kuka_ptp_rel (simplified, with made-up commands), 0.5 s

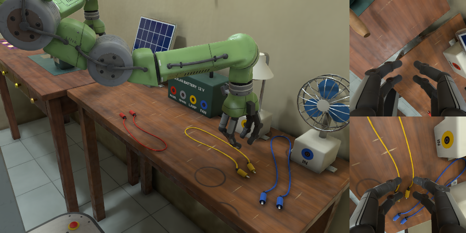R joints 30 -14 62 51 145 110 132, 470 -417 70, 12 -6 -99, 95 -29 13, 23, tips 18 -20 147, 18 19 147, -18 18 146, -18 -19 146. L joints 23 -29 85 48 137 124 -105, 447 355 135, 6 2 -100, 78 -63 3, 24, tips 18 20 147, 18 -20 147, -18 -20 147, -18 20 146. Torso joints 737. Base. Camera -147 -829 522, 59 66 -47, 76 -66 2

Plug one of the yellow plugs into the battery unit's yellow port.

R: PTP_REL {A1 4.67, A2 13.54, A3 -7.92, A4 -9.87, A5 0.46, A6 3.76, A7 10.34}
R: GRIP(23.8)
R: SET_middle({middle_x 0.0, middle_y -1.5, middle_z -0.1})
R: SET_ring({ring_x 0.0, ring_y 1.2, ring_z -0.3})
L: PTP_REL {A1 0.16, A2 -0.26, A3 0.12, A4 0.18, A5 0.07, A6 0.00, A7 -0.14}
L: GRIP(24.1)
